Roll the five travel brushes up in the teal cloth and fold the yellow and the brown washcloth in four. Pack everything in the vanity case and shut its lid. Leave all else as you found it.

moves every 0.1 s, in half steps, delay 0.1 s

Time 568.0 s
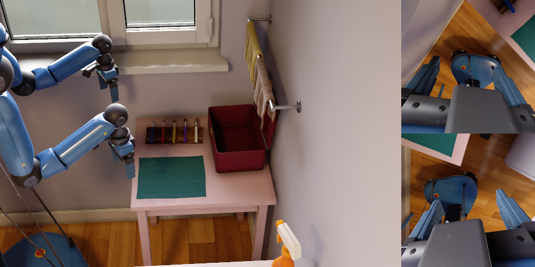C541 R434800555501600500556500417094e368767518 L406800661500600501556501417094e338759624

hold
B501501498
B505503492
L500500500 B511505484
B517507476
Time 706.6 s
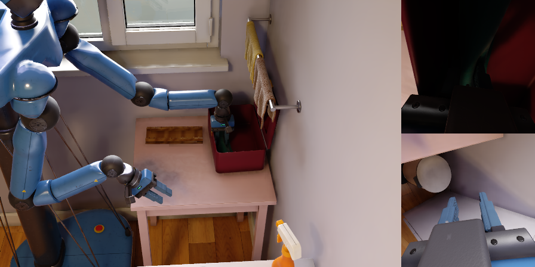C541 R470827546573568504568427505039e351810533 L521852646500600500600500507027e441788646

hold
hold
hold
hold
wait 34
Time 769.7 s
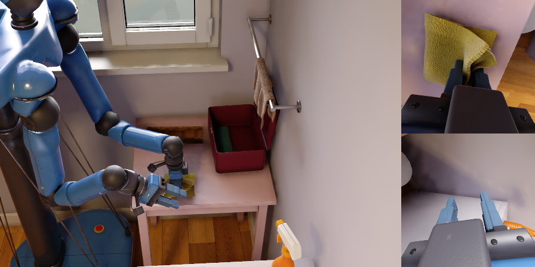C541 R485799518586550506550413503043e374815541 L477854584505599510506509401022e409807623

L500500494494500500500
L500500492494500500523
L501498489496500499500
L500498485496500499500
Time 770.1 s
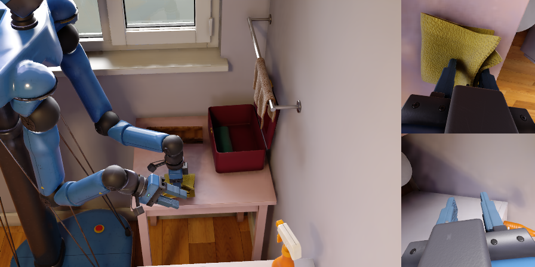C541 R485799518586550506550413503043e374815541 L477854582505600505506505400042e409807623

L502500475496500499500
L501500467496500499500
L502498460496500501500
L502496462496500499503
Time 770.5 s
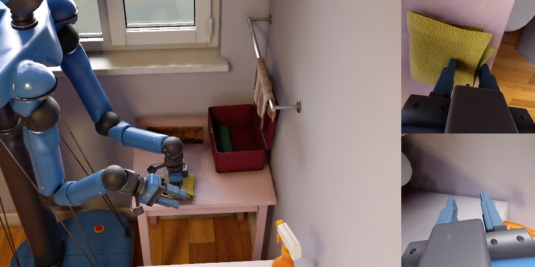C541 R485799518586550506550413503043e374815541 L477854577505600502506501400042e410806621

L502492468497500497500
L500486477498500492500
L498474484499500490500
L494468487502500491500
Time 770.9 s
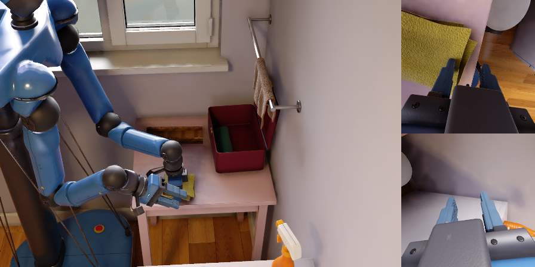C541 R485799518586550506550413503043e374815541 L478852570508600500506499400045e410805618

L495472491500500494500
L499482496501500496500
L500492500
hold
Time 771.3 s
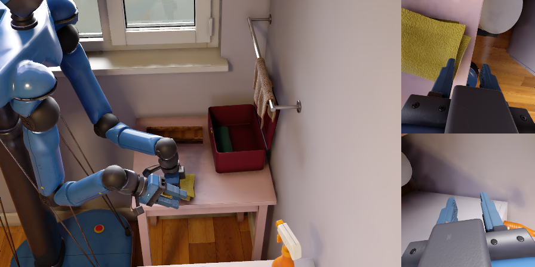C541 R485799518586550506550413503043e374815541 L477847568513599500506499400045e409805618

hold
L500498508498500501500
L501496518494502502500
L501496533490502503500
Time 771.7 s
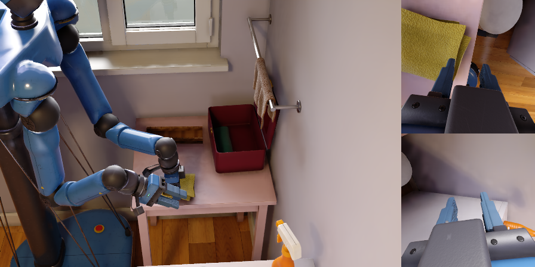C541 R485799518586550506550413503043e374815541 L477846569514599500506499400045e409805618

L500496548489502505500
L500494554487502506500
L500496556487504506500
L500498554487504506500
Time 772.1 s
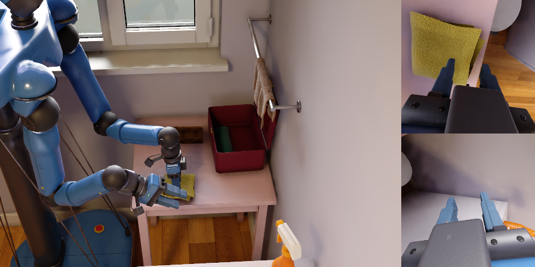C541 R485799518586550506550413503043e374815541 L477845578510599491504491401045e407808625

L502500553485502506500
L501506558485502506500
L499514560485504506500
L498524556485504506500
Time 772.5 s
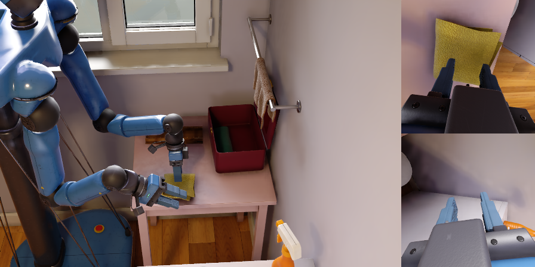C541 R485799518586550506550413503043e374815541 L478845590506598480502480402045e404810633

L500530548487502506500
L501536527491502505500
L500540506494502502500
L501534496
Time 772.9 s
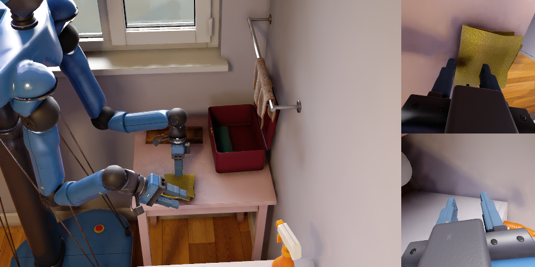C541 R485799518586550506550413503043e374815541 L478852600501595470501470405045e402812638

L500524492
L498510494500500500500
L499502498
L500500500
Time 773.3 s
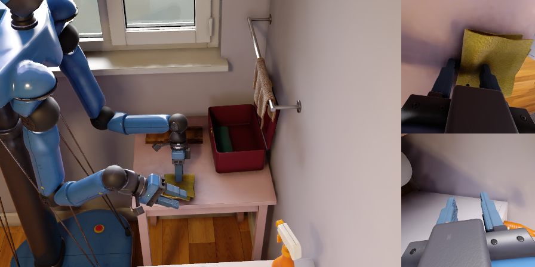C541 R485799518586550506550413503043e374815541 L478857599500595469501469405045e401812638

hold
L500500500500500500496
L500502500502500499500
L499502498504500501493
L499502498504500501500
L501502498
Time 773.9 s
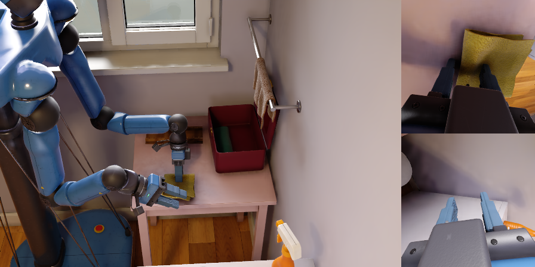C541 R485799518586550506550413503043e374815541 L478858599500595470501470405045e401812638

L501502496498500501497
L501500496496500499495
L499500498496500499500
L499500498496500501497
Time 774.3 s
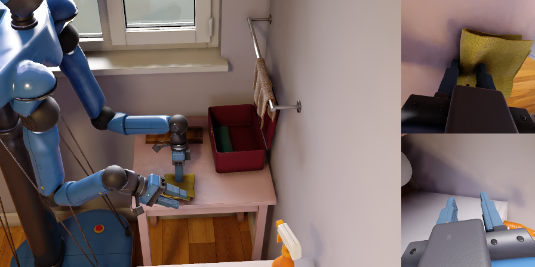C541 R485799518586550506550413503043e374815541 L478858598500595469501469405034e401812638

L499500496494500500500
L501502496492500500497
L501502498492500500500
L499500496492500500496
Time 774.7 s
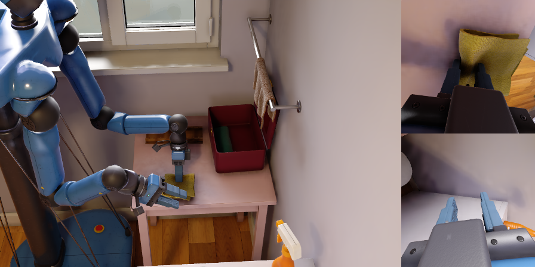C541 R485799518586550506550413503043e374815541 L478858597500594465501465406029e401812638

L499500496490500501500
L501500496489500499497
L501498498487500499500
L501498496485500500497
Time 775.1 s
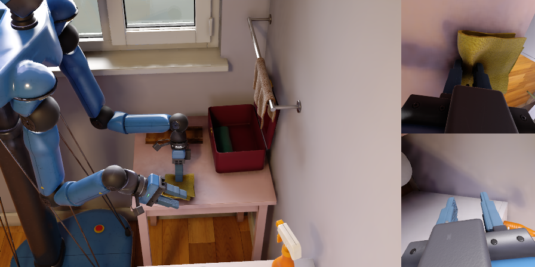C541 R485799518586550506550413503043e374815541 L478858597500591458501458409023e400812639

L501500496485500500500
L499500498485498500497
L499500498485500500500
L499500496485500500497
